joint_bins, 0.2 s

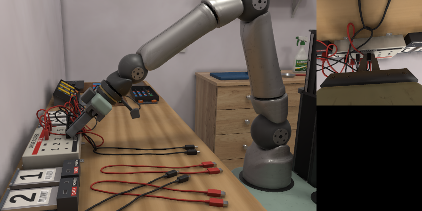R joints -3 9 2 114 -15 11 17, 617 40 61, 72 2 -70, -3 100 0, 11. Torso joints 304. Camera 538 867 335, -17 -95 -25, -99 17 0

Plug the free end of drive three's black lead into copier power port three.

129 127 130 127 130 131 126 0 128
